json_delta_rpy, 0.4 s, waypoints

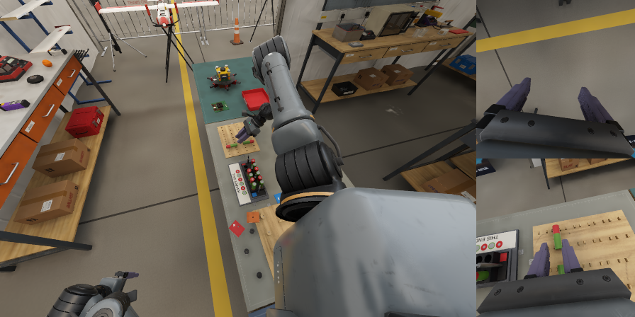R 207 -654 64, 65 25 -72, 35 -94 -1, 27. L 533 30 20, 0 0 -100, 0 100 0, 94. Base. Head -85 55. Camera 166 -72 716, 5 -57 -82, -100 -8 0

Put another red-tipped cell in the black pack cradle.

{"right": {"position": {"x": 15.4, "y": 2.4, "z": -36.2}, "rotation": {"roll": -0.4, "pitch": -1.4, "yaw": -0.1}}, "left": {"position": {"x": 0.2, "y": 0.1, "z": 0.3}}, "base": {"forward": 0.0, "left": -0.1, "turn_left": 0.0}, "head": {"pan": 0.1, "tilt": 0.0}}
